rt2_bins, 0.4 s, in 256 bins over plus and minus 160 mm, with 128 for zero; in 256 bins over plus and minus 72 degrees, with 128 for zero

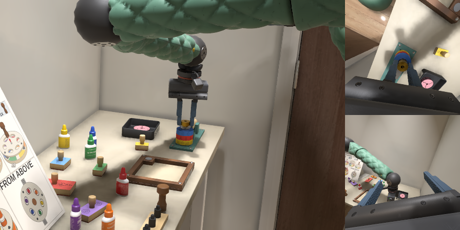R 656 -157 407, 65 76 -7, 72 -59 36, 110. L 746 10 78, 0 0 -100, 66 75 0, 26. Base. Camera -376 1158 580, 69 -67 -29, -68 -73 7

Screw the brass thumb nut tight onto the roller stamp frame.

0 128 128 128 128 128 128 0 128 128 128 128 128 130 166 128 128 128
